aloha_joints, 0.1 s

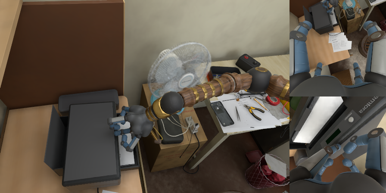R joints 25 70 -84 86 53 -52 23, 880 86 917, 53 46 -71, 54 47 70, 13, tips 0 2 177, 34 0 132, 0 35 132, -34 0 132. L joints 91 74 -47 118 114 -97 99, 505 456 1237, 40 -53 -75, -46 -82 34, 195, tips 0 110 179, 110 0 179, 0 -110 179, -110 0 179. Torso joints 277. Camera 656 357 1663, 25 -54 -80, -84 -53 9
[1.584, 1.285, -0.823, 2.064, 1.993, -1.690, 1.736, 1.00, 0.000, 0.110, 0.179, 0.110, 0.000, 0.179, 0.000, -0.110, 0.179, -0.110, 0.000, 0.179, 0.433, 1.218, -1.464, 1.493, 0.930, -0.903, 0.400, 0.07, 0.000, 0.002, 0.177, 0.034, 0.000, 0.132, 0.000, 0.035, 0.132, -0.034, 0.000, 0.132, 0.277]

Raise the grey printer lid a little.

[1.582, 1.284, -0.825, 2.059, 1.991, -1.690, 1.733, 1.00, 0.000, 0.110, 0.179, 0.110, 0.000, 0.179, 0.000, -0.110, 0.179, -0.110, 0.000, 0.179, 0.410, 1.217, -1.458, 1.457, 0.934, -0.890, 0.389, 0.08, 0.000, -0.001, 0.179, 0.034, 0.000, 0.133, 0.000, 0.035, 0.132, -0.034, 0.000, 0.132, 0.277]
